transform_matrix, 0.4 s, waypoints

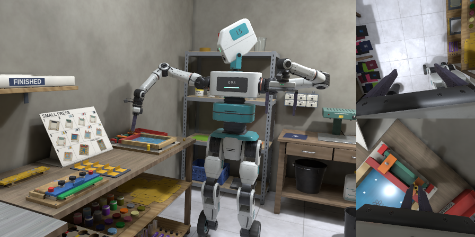R 306 -654 869, 4 -17 -98, -85 -52 5, 16. L 380 331 1079, 0 0 -100, 0 -100 0, 128. Base. Camera 2056 458 1275, -91 -40 -15, -40 91 3
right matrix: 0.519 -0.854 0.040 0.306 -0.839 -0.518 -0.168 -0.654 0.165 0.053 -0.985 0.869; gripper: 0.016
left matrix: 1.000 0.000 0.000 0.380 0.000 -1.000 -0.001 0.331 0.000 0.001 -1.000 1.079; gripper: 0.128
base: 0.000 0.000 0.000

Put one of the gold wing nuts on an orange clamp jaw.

right matrix: 0.182 -0.983 -0.029 0.306 -0.969 -0.174 -0.175 -0.655 0.167 0.060 -0.984 0.865; gripper: 0.044
left matrix: 1.000 0.001 0.000 0.380 0.001 -1.000 0.000 0.331 0.000 0.000 -1.000 1.079
base: -0.001 0.000 0.000
